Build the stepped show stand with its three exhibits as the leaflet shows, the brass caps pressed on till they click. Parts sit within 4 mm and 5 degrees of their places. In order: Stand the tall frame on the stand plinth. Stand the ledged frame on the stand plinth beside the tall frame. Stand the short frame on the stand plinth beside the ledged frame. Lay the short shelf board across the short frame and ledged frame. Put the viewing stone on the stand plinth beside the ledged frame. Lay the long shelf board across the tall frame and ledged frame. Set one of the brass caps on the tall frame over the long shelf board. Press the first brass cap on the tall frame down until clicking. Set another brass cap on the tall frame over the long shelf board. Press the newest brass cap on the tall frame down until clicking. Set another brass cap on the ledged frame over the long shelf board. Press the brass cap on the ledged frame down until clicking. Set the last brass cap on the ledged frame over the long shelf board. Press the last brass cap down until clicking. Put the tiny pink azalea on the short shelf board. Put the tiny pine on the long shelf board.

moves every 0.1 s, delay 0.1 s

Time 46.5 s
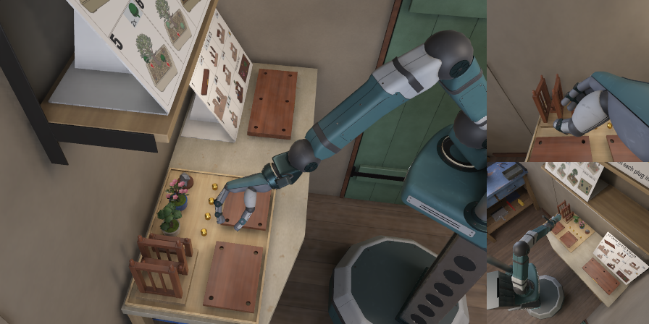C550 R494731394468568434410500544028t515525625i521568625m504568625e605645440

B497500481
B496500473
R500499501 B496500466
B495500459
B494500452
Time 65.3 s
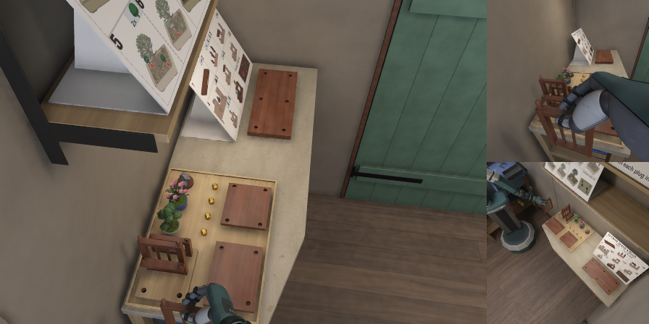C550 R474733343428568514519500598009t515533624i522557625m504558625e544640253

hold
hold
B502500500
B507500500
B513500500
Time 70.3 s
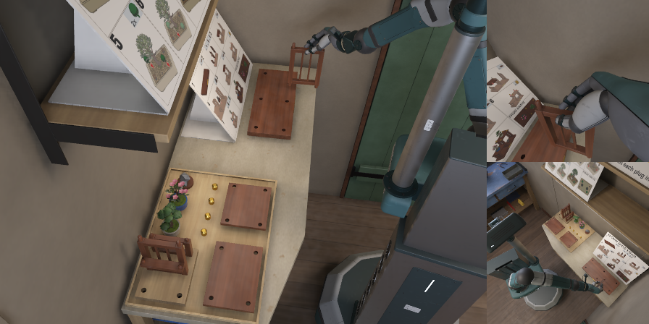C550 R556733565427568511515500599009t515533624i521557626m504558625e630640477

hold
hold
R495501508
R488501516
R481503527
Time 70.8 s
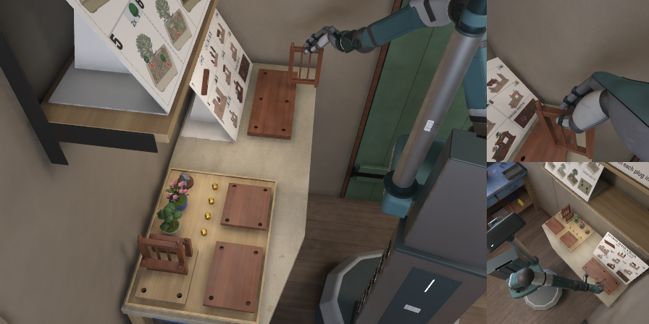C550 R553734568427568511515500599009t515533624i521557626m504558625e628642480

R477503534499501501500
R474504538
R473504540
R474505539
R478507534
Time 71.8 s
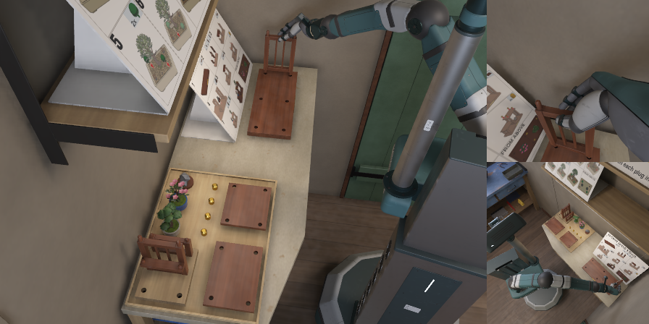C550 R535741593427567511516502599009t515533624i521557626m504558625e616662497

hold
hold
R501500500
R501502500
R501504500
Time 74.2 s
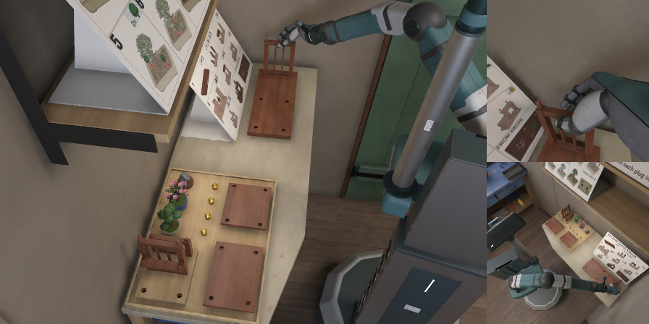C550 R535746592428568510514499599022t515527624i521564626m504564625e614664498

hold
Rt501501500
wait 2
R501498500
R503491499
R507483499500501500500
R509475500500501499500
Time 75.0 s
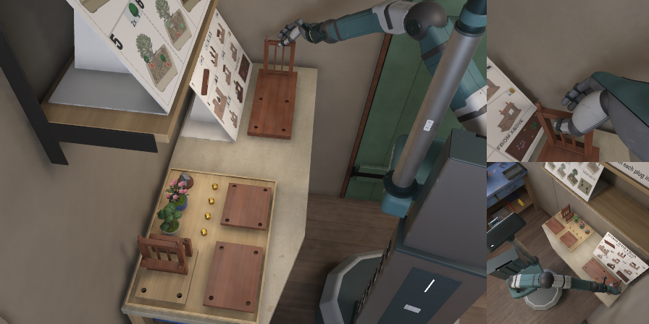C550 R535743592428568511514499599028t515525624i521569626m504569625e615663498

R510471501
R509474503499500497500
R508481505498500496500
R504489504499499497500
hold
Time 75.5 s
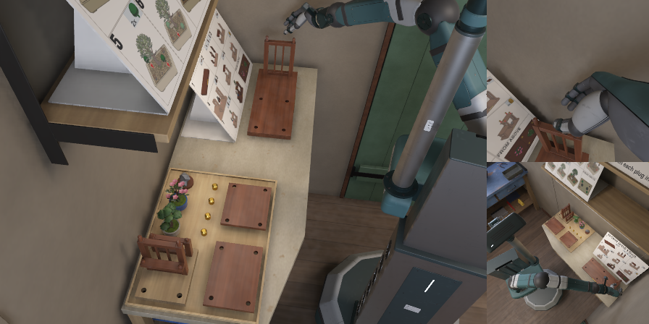C550 R540731593431572510515500599028t515525624i521569626m504569625e619657494

hold
R501500500500500500500
hold
B498500500
B493500500
B487500500
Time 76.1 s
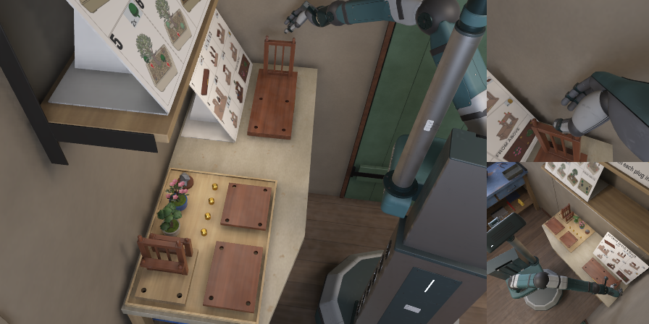C550 R540732593431572510514500599028t515525624i521569626m504569625e619657493

B481500500
B476500500
B470500499
B465500499
B460500498
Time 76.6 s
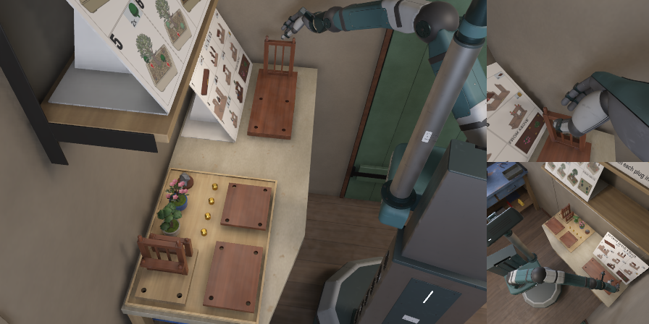C550 R537732584431572510514500599028t515525624i521569626m504569625e616657484

B456500498
B451500498
B447500499
B443500499
B440500498
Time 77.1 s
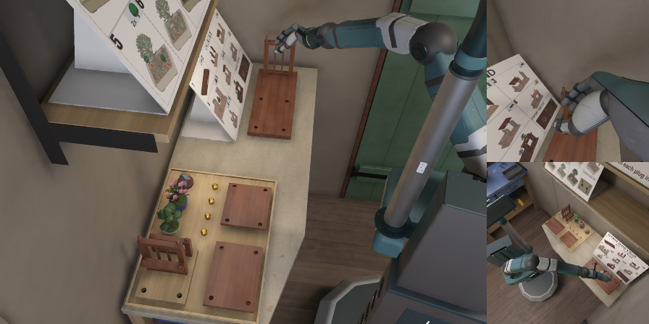C550 R528731559431572510515500599028t515525624i521569626m504569625e606657456

B436500498
B433500498
B430500498
B428500498
B426500498
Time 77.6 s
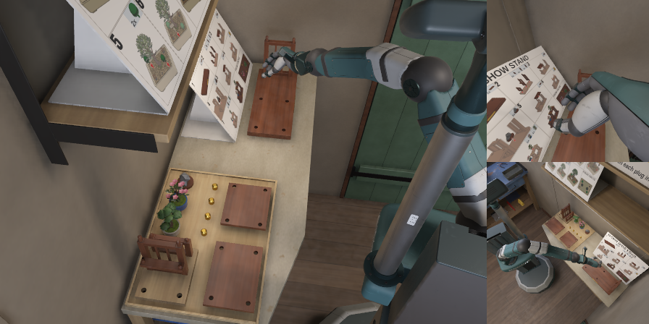C550 R518731531431572511515500599028t515525624i521569626m504569625e596657431

B424500497
B423500497
B423500497
B422500498
B422500498
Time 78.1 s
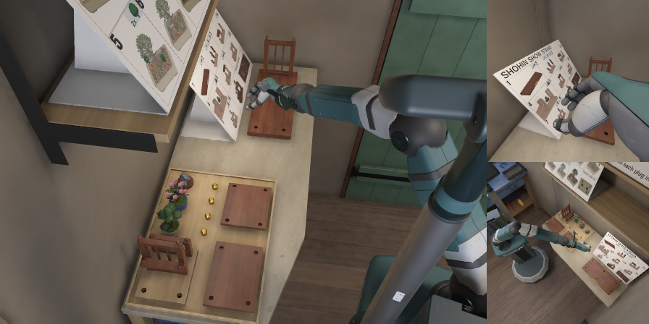C550 R505731495431572511516500599028t515525624i521569626m504569625e583657394

B422500498
B424501498
R500500501 B425501498
B426500499
B428500500
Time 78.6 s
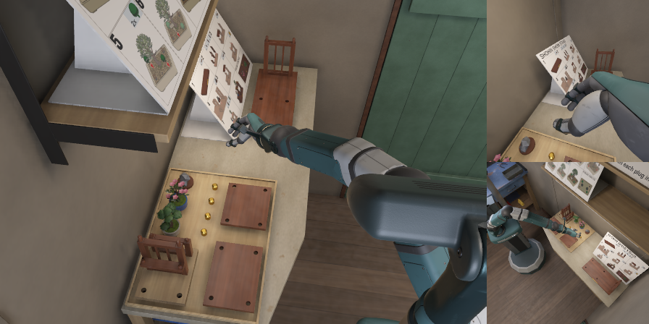C550 R493731459431572512517500598028t515525624i521569626m504569625e569657357

B431500498
B434500498
B437500498
B440500498
B444500498
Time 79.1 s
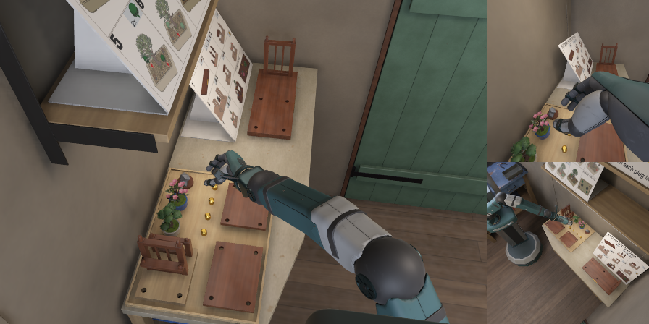C550 R480731426432572512518500598028t515525624i521569626m504569625e556657324

B448500499
B453500499
B457500499
B462500499
B467500499
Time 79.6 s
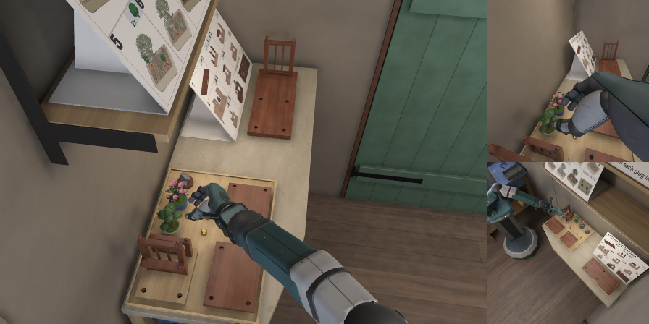C550 R471731402432572513518500598028t515525624i521569626m504569625e546657300

B473500499
B478500499
B483500499
B488500500
B494500500
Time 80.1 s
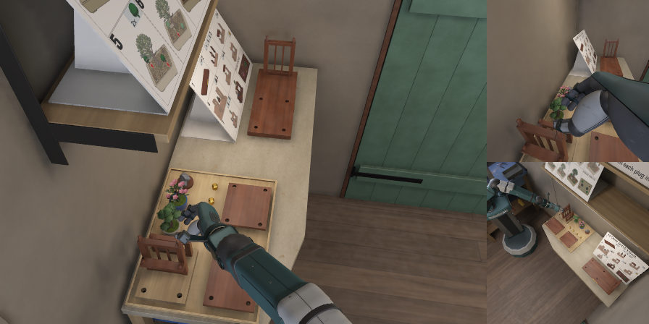C550 R466731390432572513518500598028t515525624i521569626m504569625e541657287

hold
hold
hold
hold
R493505499500499500500
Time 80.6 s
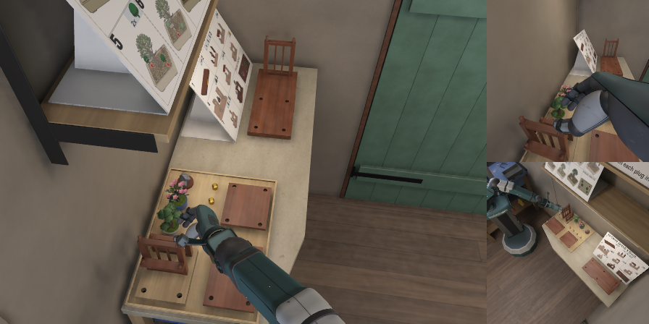C550 R466731388432572513518500598028t515525624i521569626m504569625e541657286

R485511499500498500500
R477518498500497500500
R475521498500497500500
R479521499500497500500
R484520500
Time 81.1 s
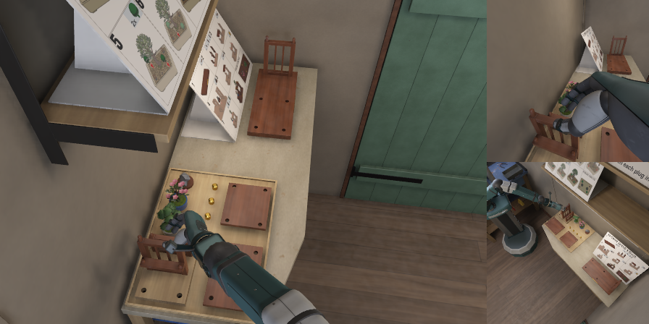C550 R457738387431572510515500599028t515525624i521569626m504569625e536662288

R489518500500499500500
R492515500500499500500
R496508500
hold
hold
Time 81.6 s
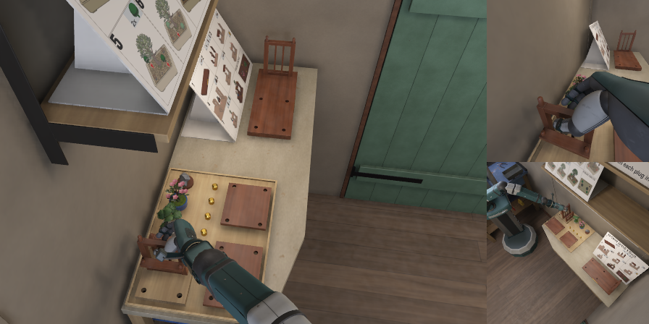C550 R452746387431572508512500599028t515525624i521569626m504569625e532669291

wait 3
Rt500505500i500494500m500495500
hold
Rt500505500i500493500m500495500
Rt500504500i500493500m500495500
Rt500504500i500493500m500495500
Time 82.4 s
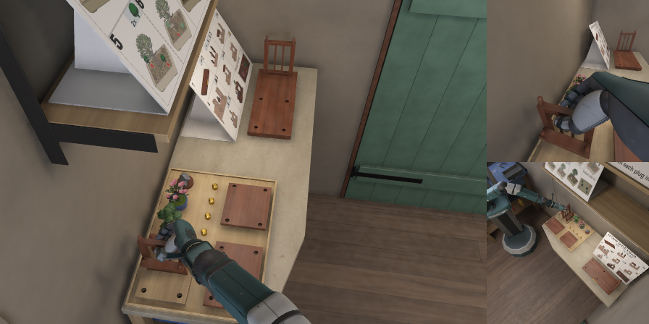C550 R452746387431572508512500599018t516530624i521563626m504564625e532669291

Rt500504500i500493500m500495500
Rt499500500i500498499m500495500
Rm500495500
Rt500503499i500496499m500499500
Rt501509498i499494499m501500499
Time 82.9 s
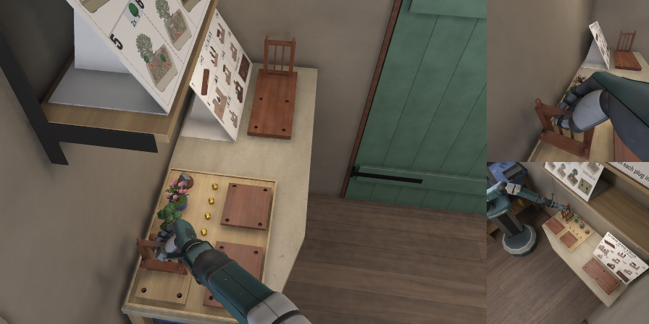C550 R452746387431572508512500599012t515530625i521557625m504557626e532669291

Rt501513497i499492498m501499498
Rt501514496i499491497m500497498
hold
Ri499490497
hold
R500500500
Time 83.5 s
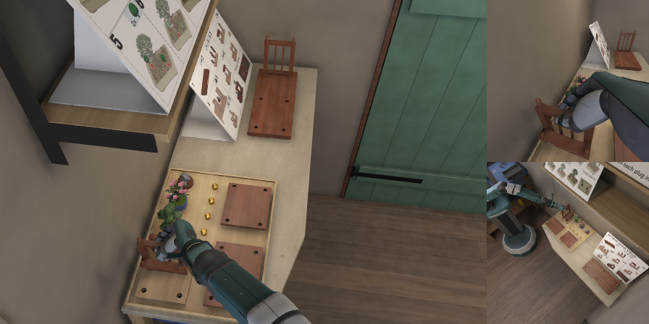C550 R452746387431572509512500599009t515533625i521556626m504558625e532669291

hold
R500495500
R500487499
R501476498
R504468495
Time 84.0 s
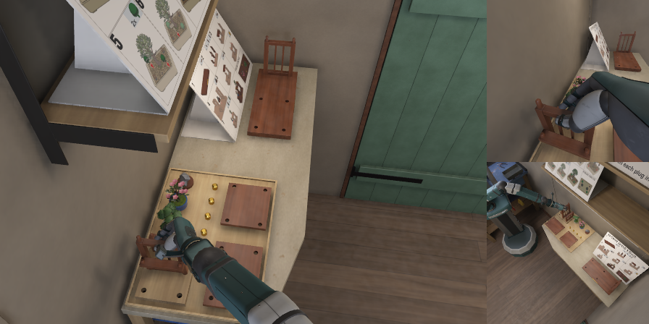C550 R452743387431572508512500599009t515532625i521556627m504558625e532668290

R508462492
R512458488
R515459485500501500500
R514462485
R511469487
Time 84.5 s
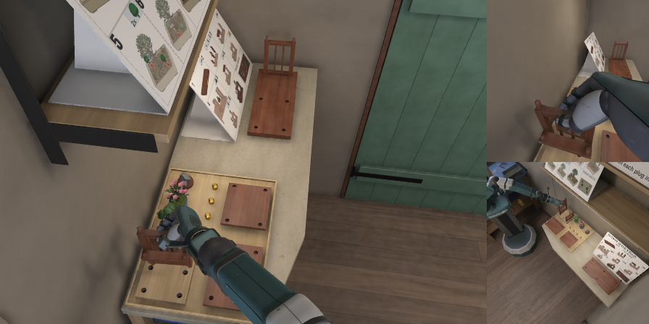C550 R457723382431572509513500599009t514533625i521556626m504558625e538655283

R508476491
R505485494
hold
R500498499
hold
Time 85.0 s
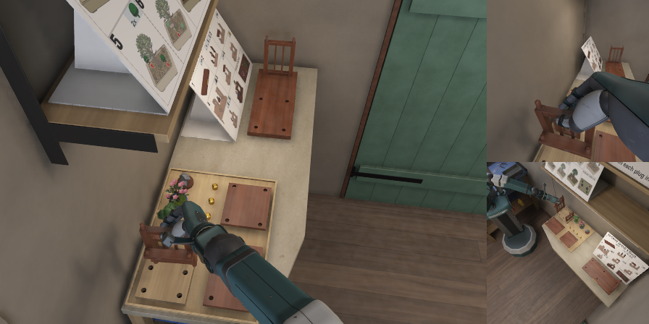C550 R460715379431572509513500599009t514533625i521556626m504558625e543649277

hold
hold
hold
Rt503512497 B503500500
B509500500
B516500500
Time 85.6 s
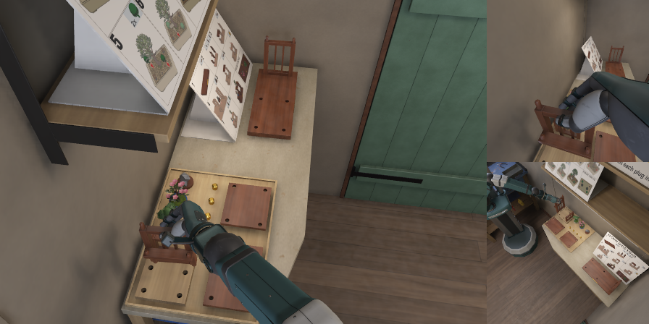C550 R460715379431572509513500599009t515532625i521556626m504558625e543649277

B523500500
B529500501
B535500501
B541500501
B547500501
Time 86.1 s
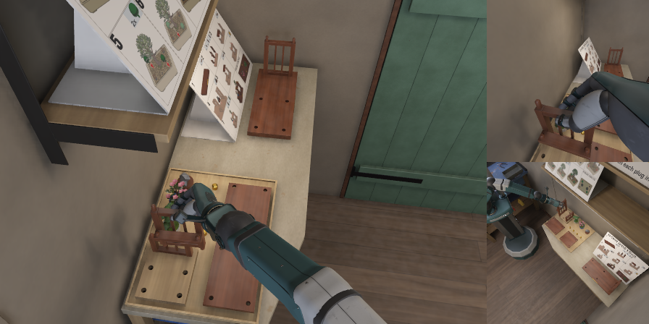C550 R466715392431572509513500599009t515532625i521556626m504558625e548649289

B552500502
B557500502
B561500502
B565500502
B568500502
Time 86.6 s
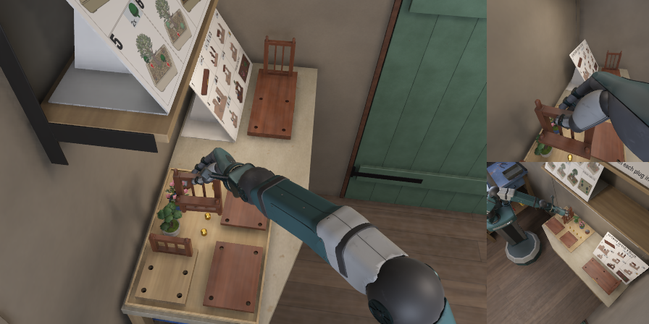C550 R477715422431572509513500599009t515532625i521556626m504558625e560649321

B571500502
B573500501
B575500502
B576500502
B577500502
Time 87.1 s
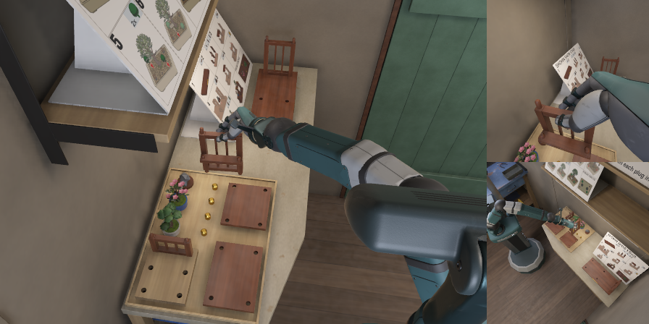C550 R491715457431572508512500599009t515532625i521556626m504558625e574649356

B576500502
B575500502
B574500502
B572500502
B569500502
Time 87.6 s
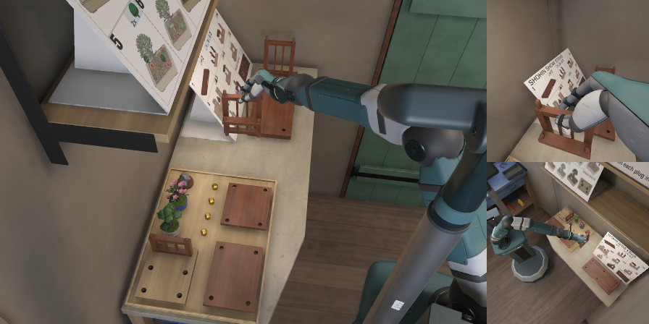C550 R503715489431572508511500599009t515532625i521556626m504558625e586649386

B566500502
B562500502
B558500501
B553500501
B549500501
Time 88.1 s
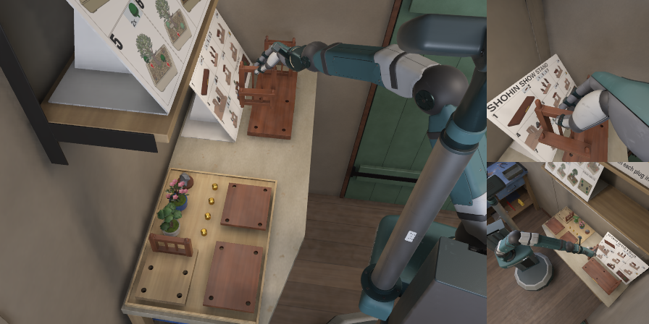C550 R515715522431572508511500599009t515532625i521556626m504558625e599649422

B543500501
B537500501
B531500501
B525500501
B518500500
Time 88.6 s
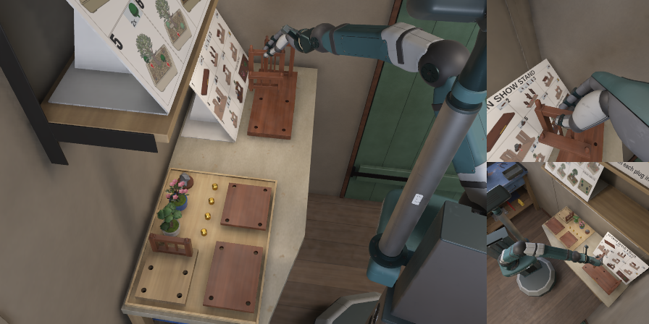C550 R520715538431572507511500599009t515532625i521556626m504558625e605649437

B511500500
hold
hold
hold
hold
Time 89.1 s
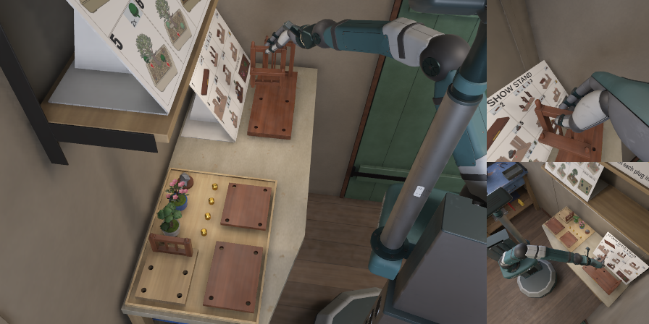C550 R521715541431572507510500599009t515532625i521556626m504558625e607649442

hold
R503508505500501500500
R507518512500502500500
R511530520500503500500
R513537525500503500500
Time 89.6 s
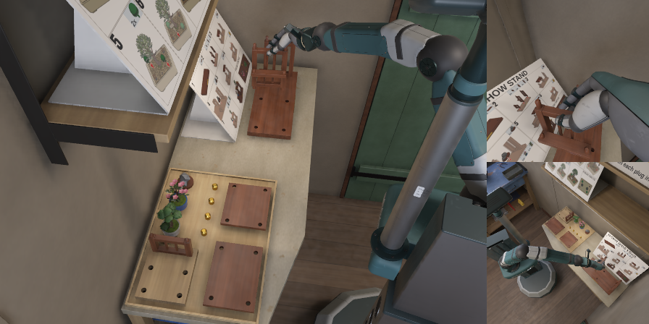C550 R523720544431572509512500599009t515532625i521556626m504558625e606650444

R514540526500503499500
R513538524501503499500
R510532516501502500500
R505524507
R502513501t503513496i500490496m500498499
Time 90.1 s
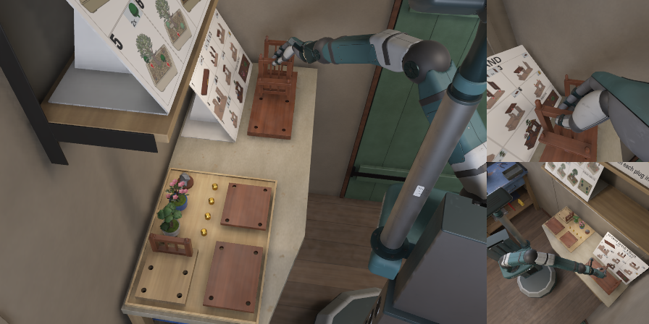C550 R528739555432573512517499599009t515532625i521556626m504558625e604661454

hold
hold
hold
R501499500
hold
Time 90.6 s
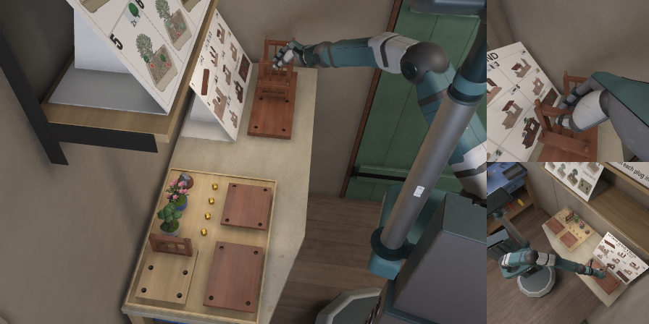C550 R529741555432573512517499599009t515533625i522556626m503558625e603663455

hold
R501499500
hold
hold
R501499500499500500500
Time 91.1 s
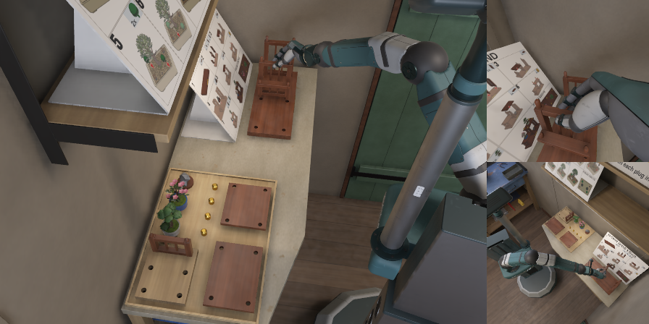C550 R529741556432573512517499599009t515533625i522556626m503558625e603662455

R502500501499501500500
R502501501499501500500
R502501501498501500500
R502501501
R502502501499500499500
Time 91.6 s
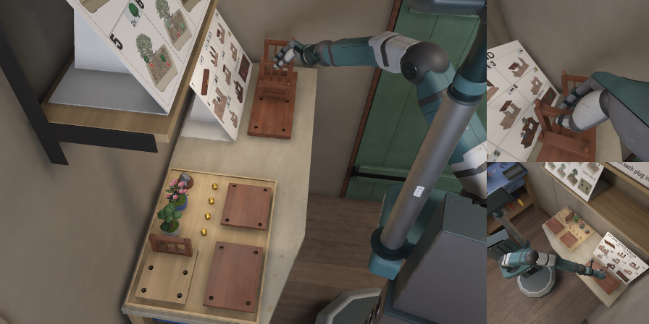C550 R530741556433573511518502598009t515533625i522556626m503558625e603663455

R502504500499500499500
R501505500
R500505500
R500505500
R500505500
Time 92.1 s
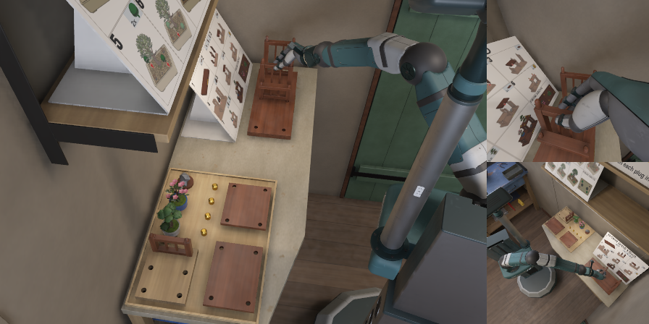C550 R530744556433574511518502598009t515533625i522556626m503558625e603664456

R500505500
R500503500499500500500
R500501500
hold
hold
hold
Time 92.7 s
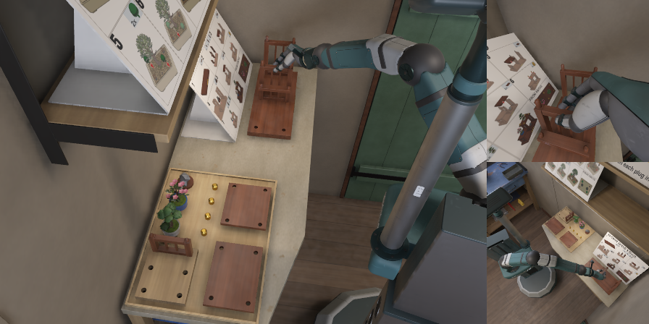C550 R530746556433574510519503598009t515533625i522556626m503558625e603665457

Rt502506498i499495498m500499499
Rt501500500i500499500m500499500
Rt500498500i500502500m500502500
Rt500496500i500504500m500505500
R500500500t500491500i500514499m500511500
Ri500512499m500508500
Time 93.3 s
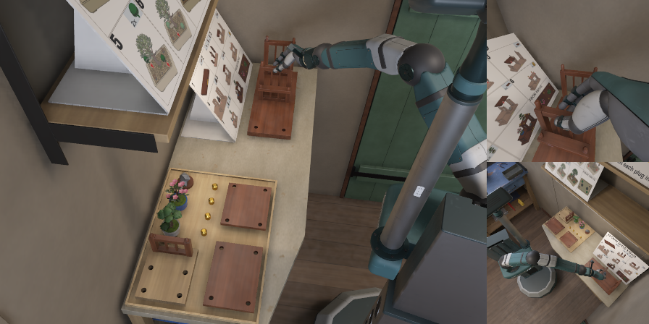C550 R530746556433574510519503598020t515527625i522562626m503564625e603665457

Rt500497499i500507499
Rm501501500
Rt500502500
hold
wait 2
R502494499
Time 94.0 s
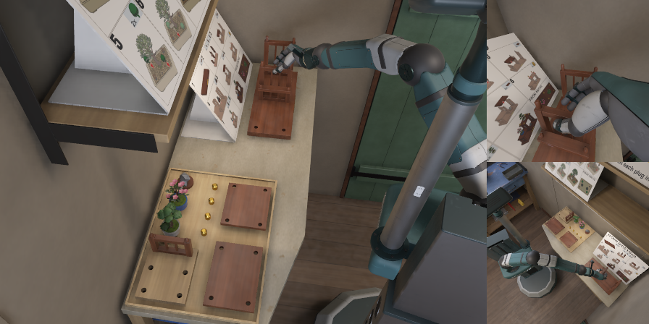C550 R530746556433574510519503598028t516525625i522569625m504568625e603665457

R505485499500501500500
R504477498501500500500
R498473495502499501500
R489479493502498501500
R483489493502498502500
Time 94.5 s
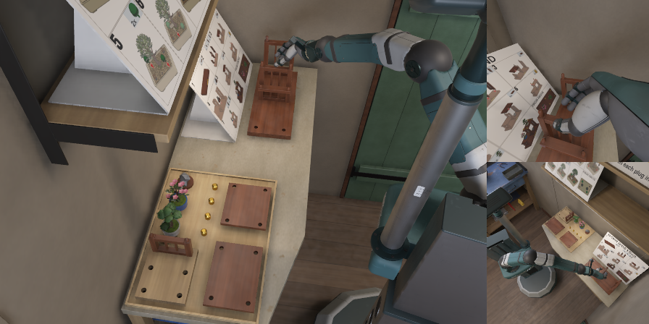C550 R530736555433573511518501598028t516525625i522569625m504568625e604661454

R485497496502498501500
R492500498
hold
hold
hold
hold
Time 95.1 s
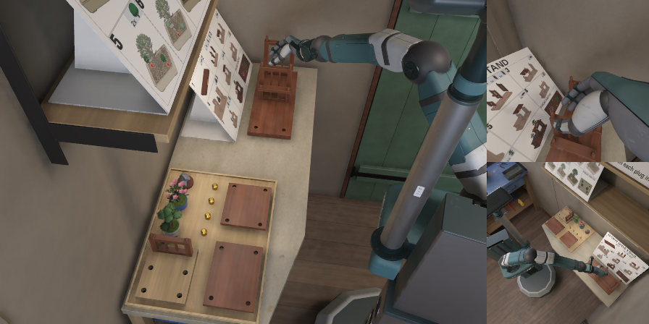C550 R525735554432572511516500599028t516525625i522569625m504568625e603660453

hold
B497500501
B491500501
B484500500
B477500500
B470500500
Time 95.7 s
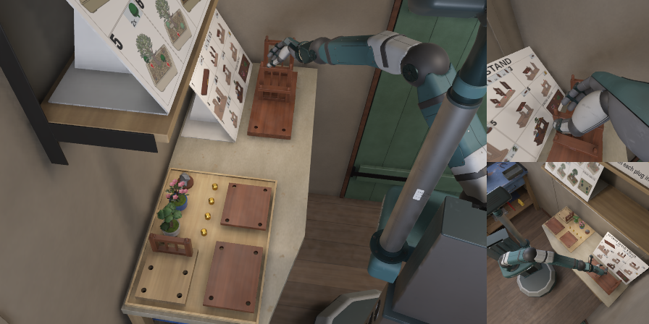C550 R524735550432572511516500599028t516525625i522569625m504568625e602660450

B464500500
B458500499
B452500500
B447500500
B442500500
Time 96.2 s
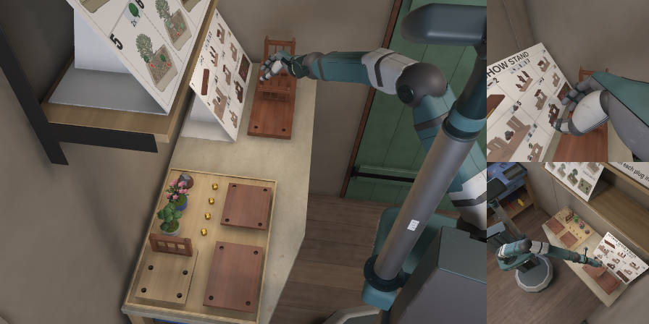C550 R517735532432572511516500599028t516525625i522569625m504568625e595660431

B437500500
B434500500
B431500500
B428500500
B426500500
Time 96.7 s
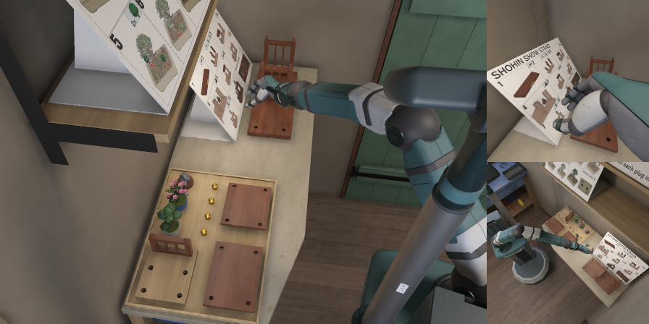C550 R505735501432572511516500599028t516525625i522569625m504568625e583660401

B425500500
B424500500
B423500500
B424500500
B426500500
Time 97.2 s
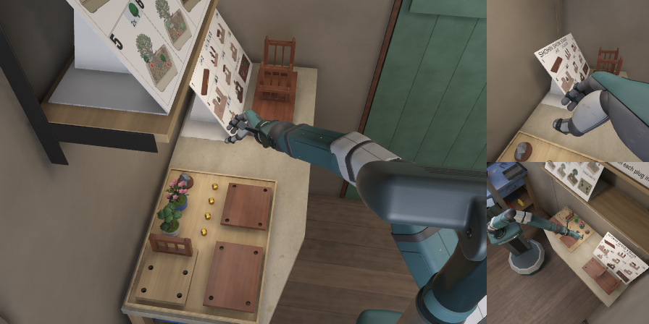C550 R491735464432572511516500599028t516525625i522569625m504568625e569660364

B427500500
B429500500
B432500500
B437500500
B441500500
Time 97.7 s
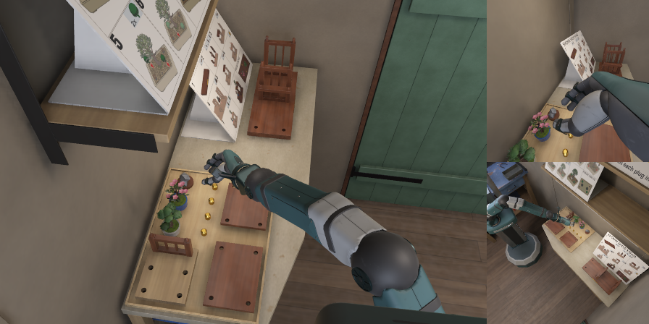C550 R477735426432572511516500599028t516525625i522569625m504568625e553660323

B445500500
B450500500
B456500500
B462500500
B467500500
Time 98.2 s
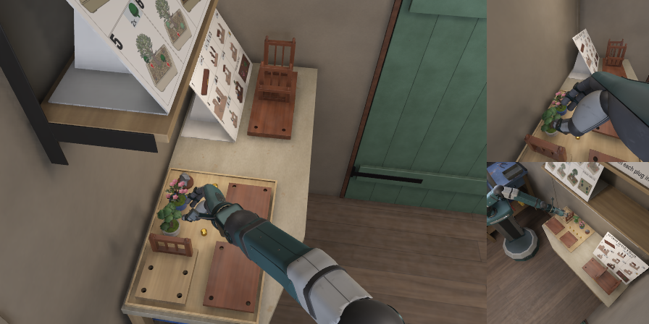C550 R468735403432572511516500599028t516525625i522569625m504568625e546660303

B474500500
B481500500
B488500500
hold
hold
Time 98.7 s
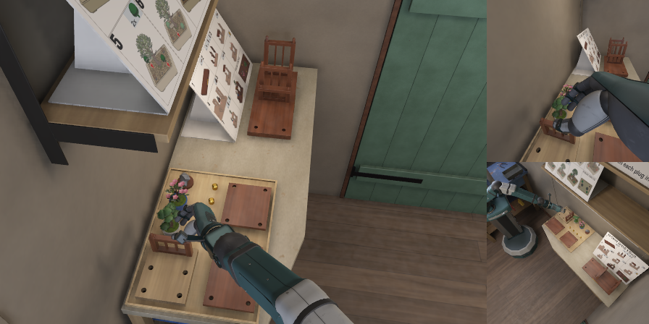C550 R464735391432572511516500599028t516525625i522569625m504568625e542660291

hold
hold
hold
hold
hold
